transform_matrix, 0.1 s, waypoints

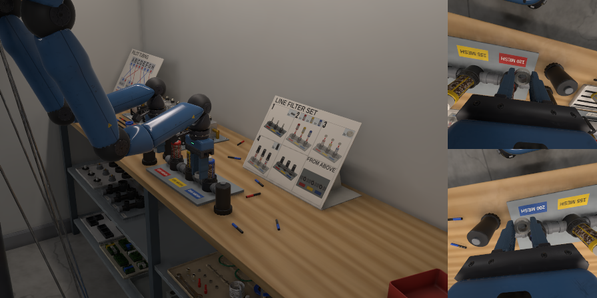R 521 -135 98, -1 0 -100, 0 100 0, 33. L 519 144 101, 0 0 -100, 0 100 0, 33. Base. Camera -235 -1323 711, 54 76 -35, 81 -58 0
right matrix: -1.000 -0.002 -0.006 0.521 -0.002 1.000 0.003 -0.135 0.006 0.003 -1.000 0.098; gripper: 0.033
left matrix: -1.000 -0.001 -0.002 0.519 -0.001 1.000 0.004 0.144 0.002 0.004 -1.000 0.101; gripper: 0.033
base: 0.000 0.000 0.000

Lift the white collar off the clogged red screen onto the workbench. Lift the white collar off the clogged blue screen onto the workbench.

right matrix: -1.000 -0.004 -0.002 0.508 -0.004 1.000 0.000 -0.141 0.002 0.000 -1.000 0.050; gripper: 0.023
left matrix: -1.000 0.000 0.001 0.507 0.000 1.000 0.002 0.149 -0.001 0.002 -1.000 0.051; gripper: 0.023
base: 0.000 -0.001 0.000
